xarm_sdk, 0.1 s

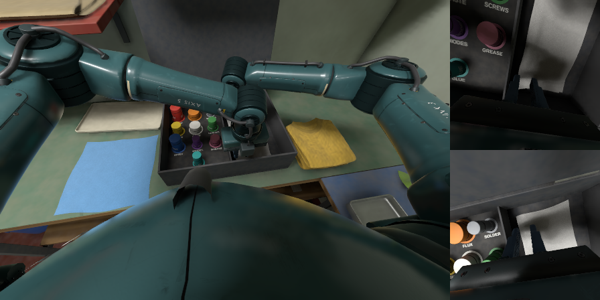R 547 -94 46, 35 -2 -93, 2 -100 4, 22. L 367 -98 50, 15 -3 -99, 1 -100 3, 22. Base. Head -8 55. Camera 101 -11 459, 57 -8 -82, -14 -99 0
right.set_servo_cartesian([547.2, -94.2, 45.6, 177.8, -20.7, 2.0])
right.set_gripper_position(170)
left.set_servo_cartesian([366.8, -97.8, 49.7, 178.0, -8.9, 0.9])
left.set_gripper_position(171)
base.move(0.0, 0.0, 0.0)
head.move(-8.1, 54.9)

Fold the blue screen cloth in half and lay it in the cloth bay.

right.set_servo_cartesian([546.5, -92.3, 67.6, 178.9, -20.9, 1.7])
left.set_servo_cartesian([366.0, -96.8, 71.7, 179.0, -9.0, 0.7])
base.move(0.0, -0.1, 0.0)
head.move(-8.2, 54.8)
